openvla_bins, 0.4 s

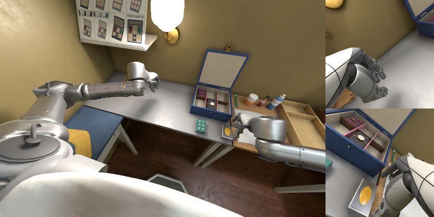R 389 108 592, 2 62 79, 38 -73 57, 68, tips 9 -6 134, 16 108 136, 7 47 80, -11 43 71. L -52 -129 705, 4 55 83, -39 78 -49, 17, tips 16 -34 134, 26 -67 136, 7 -67 135, -11 -43 71. Base. Camera 602, 0 -63 -78

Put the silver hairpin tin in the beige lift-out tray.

129 131 132 129 127 129 167 128 128 128 128 128 128 128 128 128 128 128 128 128 128 128 128 128 128 43 128 128 128 128 128 128 128 128 128 128 128 128 128 128 128
